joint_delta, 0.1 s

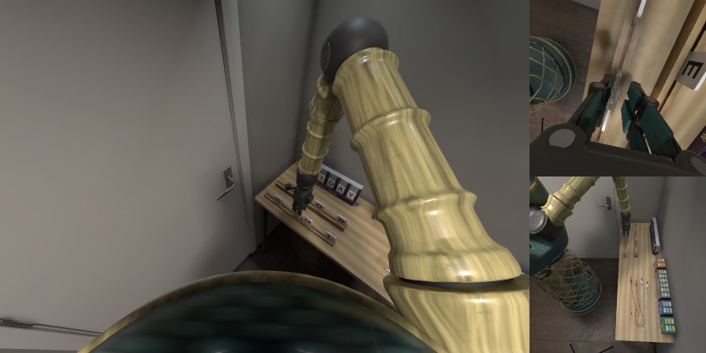R joints 114 -8 2 104 12 -9 127, 672 -147 867, 1 0 -100, 76 -65 1, 24. Torso joints 845. Base. Head 2 48. Camera 128 3 1692, 67 2 -74, 3 -100 0

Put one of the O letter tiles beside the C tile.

R482499499493510510490500 B500500500
